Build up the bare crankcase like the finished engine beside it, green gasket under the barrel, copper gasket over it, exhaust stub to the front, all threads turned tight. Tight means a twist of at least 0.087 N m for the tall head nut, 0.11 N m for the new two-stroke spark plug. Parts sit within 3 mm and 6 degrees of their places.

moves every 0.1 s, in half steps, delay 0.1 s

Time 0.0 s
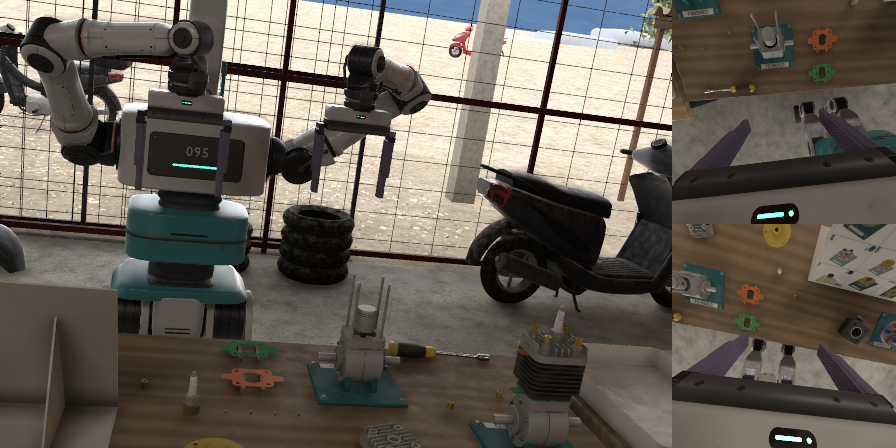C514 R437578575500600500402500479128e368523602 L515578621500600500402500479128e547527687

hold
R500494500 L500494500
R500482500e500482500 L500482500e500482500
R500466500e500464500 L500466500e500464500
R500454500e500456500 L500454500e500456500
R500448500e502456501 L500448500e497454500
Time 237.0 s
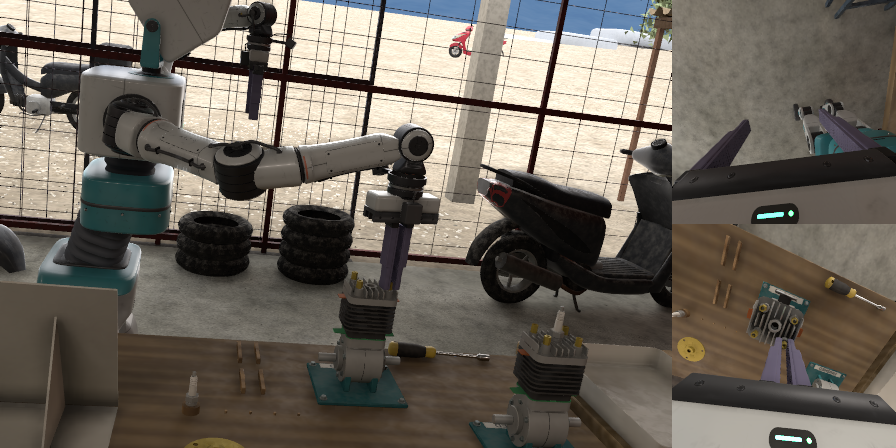C514 R537609569500600500596500528009e465562561 L451561753500600500516500401128e387509789

R500500500500604500500
R500500500500604500500
R500500500500604500500
R500500500500606500500
R500500500500598500510
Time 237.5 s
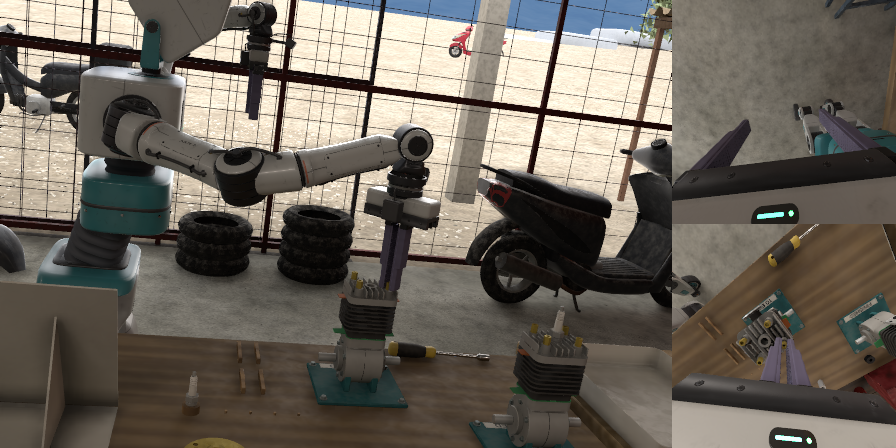C514 R537609569500600500575500434009e466564562 L451561753500600500516500401128e387509789

R500500500500560500508
R500500500500520500500
hold
hold
hold
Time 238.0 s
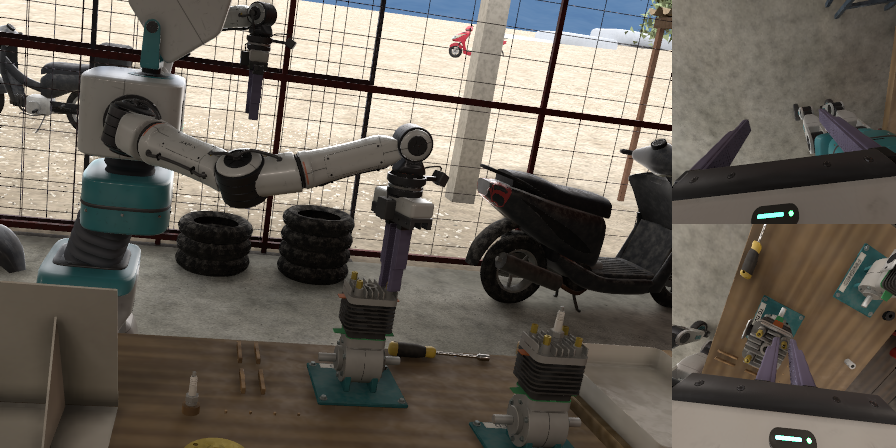C514 R537609569500600500546500411017e466565562 L451561753500600500516500401128e387509789

R500500500500494500500
R500500500500458500500
R500498500500418500500
R500498500500400500500
R500500500500398500500
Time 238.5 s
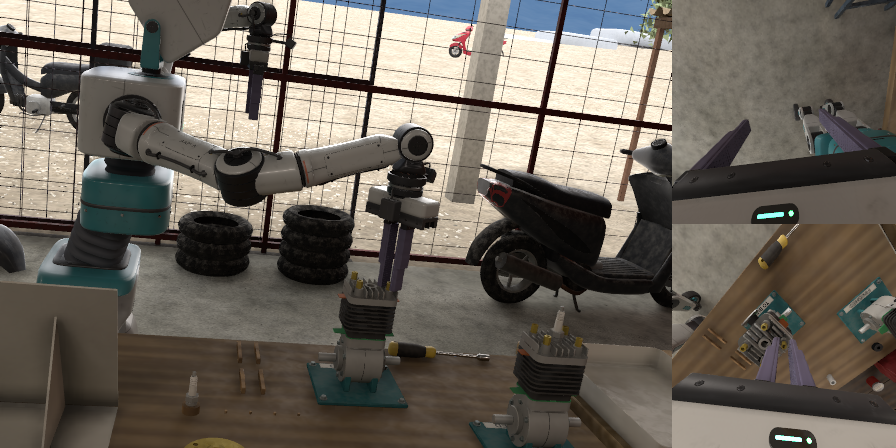C514 R537608569500600500578500438017e466565562 L451561753500600500516500401128e387509789

R500502500500398500500
R500500500500398500500
R500500500500398500500
R500500500500398500500
R502500501500398500500
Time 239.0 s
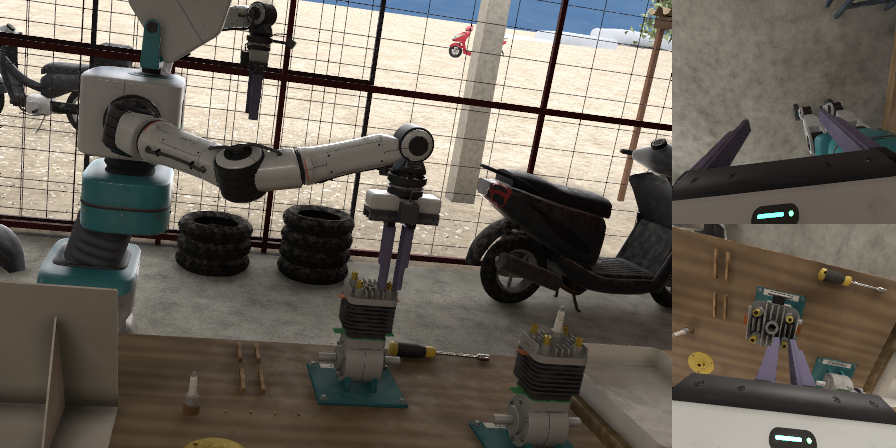C514 R537609569500600500595500530017e466563561 L451561753500600500516500401128e387509789

R500500500500398500500
R500500500500398500500
R500500500500398500500
R500500500500398500500
R500500500501398498500
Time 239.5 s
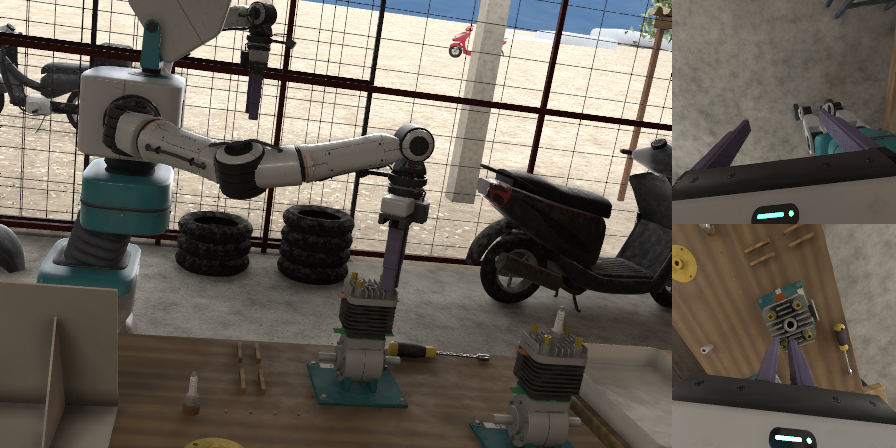C514 R537609569499600500528500596017e465561561 L451561753500600500516500401128e387509789

R500500500501398498500
R500498500500406500483
R500498500500440500500
R500500500500478500500
R500502500500496500500
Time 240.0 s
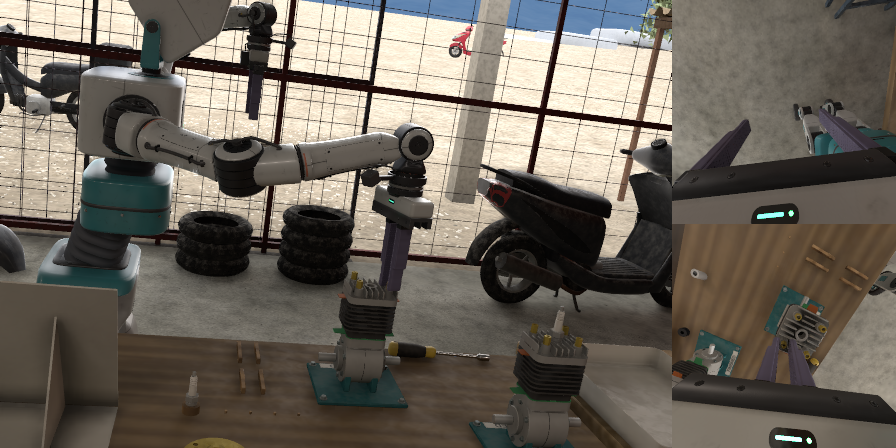C514 R537608569500600500455500589016e465560560 L451561753500600500516500401128e387509789

R500502500
hold
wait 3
R500502500500544500500
R500502500500588500500
R500502500500600500500
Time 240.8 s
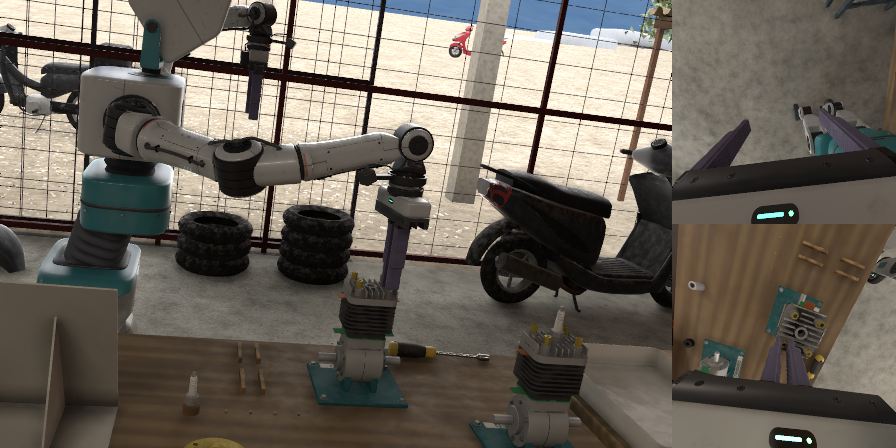C514 R537608569500600500476500597009e465561560 L451561753500600500516500401128e387509789

R500502500500602500500
R500502500500602500500
R500502500500602500500
R500502500500602500500
R500502500500604500500
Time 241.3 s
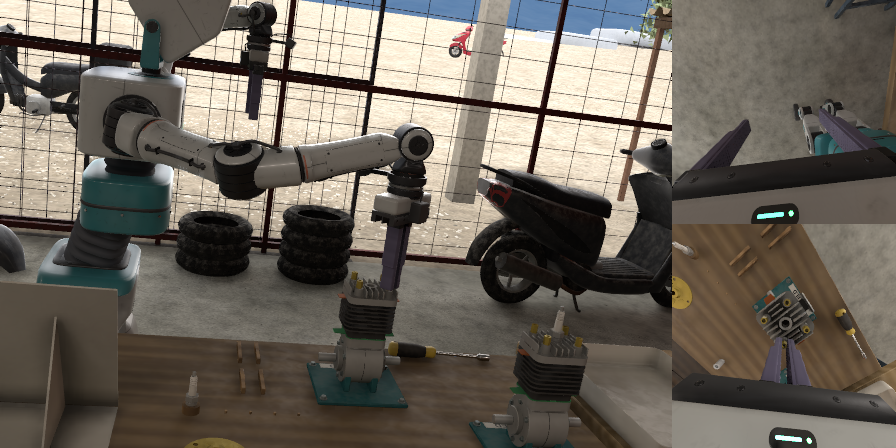C514 R537608569500600500567500574009e465562561 L451561753500600500516500401128e387509789

R500502500500604500500
R502502501500602500500
R502502501500602500500
R502502501500598500500
R502502501500580500500
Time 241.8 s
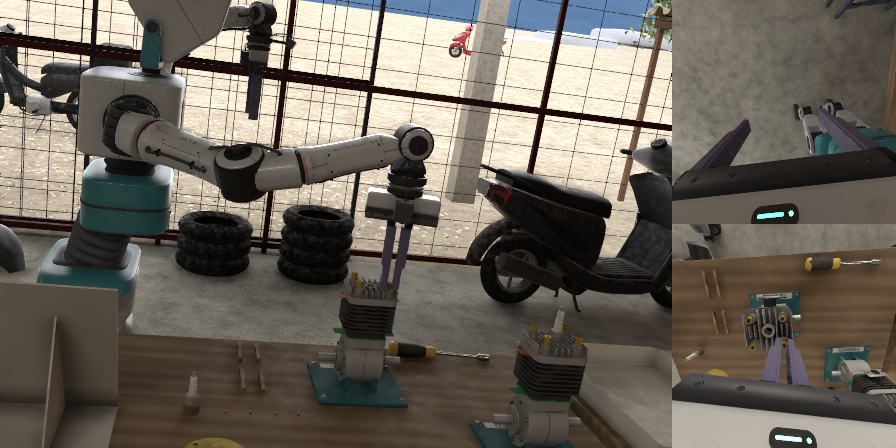C514 R537609569500600500599500486009e466563561 L451561753500600500516500401128e387509789

R502502501500562500500
R502502501500554500500
R502502501500548500500
R502502501501530498500
hold
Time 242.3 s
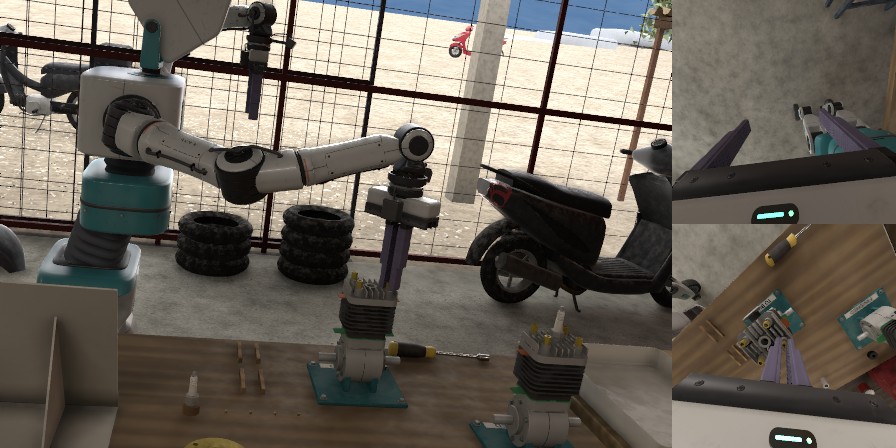C514 R537609569500600500577500436009e466564562 L451561753500600500516500401128e387509789

R502502501500502500500
hold
R502502501500500500510
hold
hold
hold
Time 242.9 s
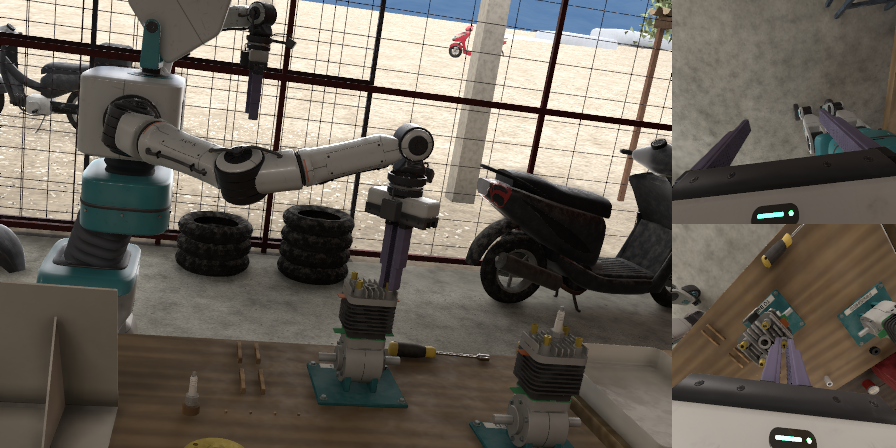C514 R537609569500600500575500434009e466564562 L451561753500600500516500401128e387509789

hold
hold
R500496500
R500484500
R500472500500500500511
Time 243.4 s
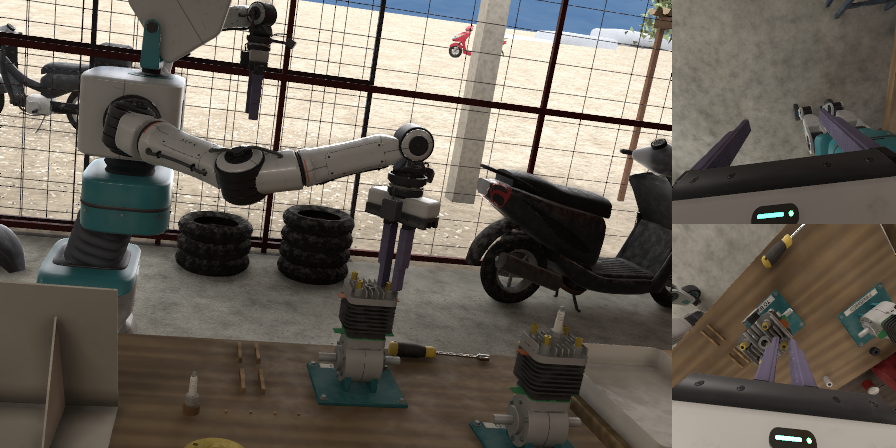C514 R537608569500600500575500434019e466564562 L451561753500600500516500401128e387509789

R498468499
R498472499
R500482500
hold
hold
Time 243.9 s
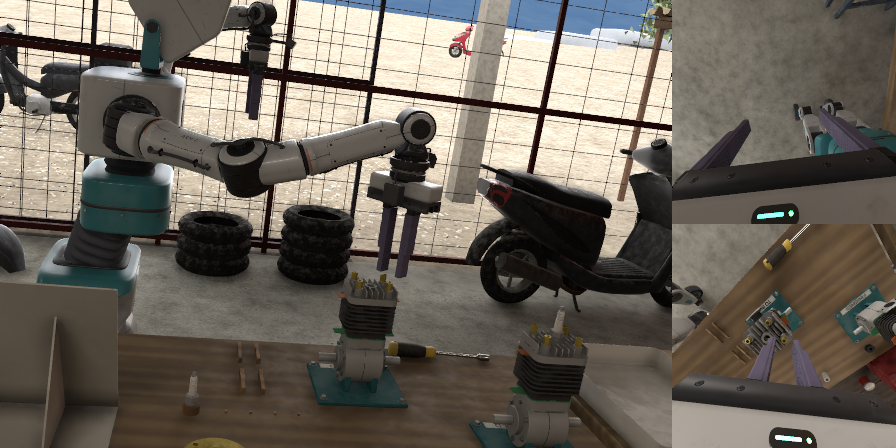C514 R537601569500600500575500434030e467561563 L451561753500600500516500401128e387509789

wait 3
R482500490500488500520
R457500480500476500500e458502451
R433500467500466500500e436494430
R416500460502456501500e421494426
R405502457502450501500
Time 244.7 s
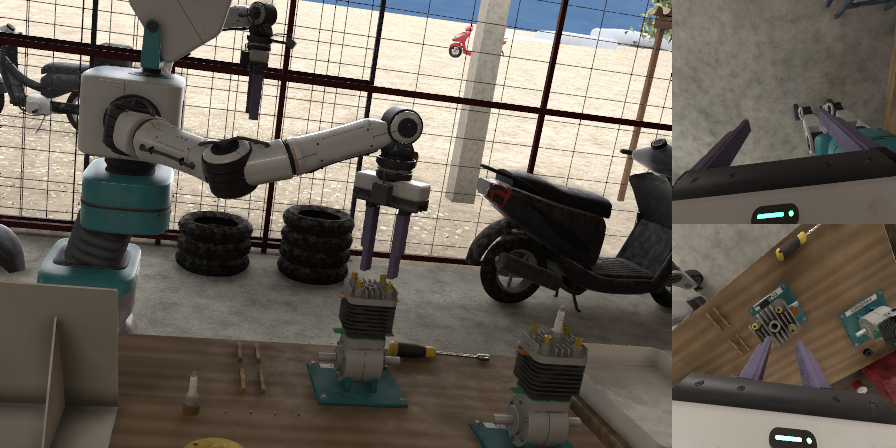C514 R529602565500600499585499447050e459560554 L451561753500600500516500401128e387509789

R403504457502448501500
R404510458502448501500
R407518458502448501500
R410526458502448501500
R413534461502448501500
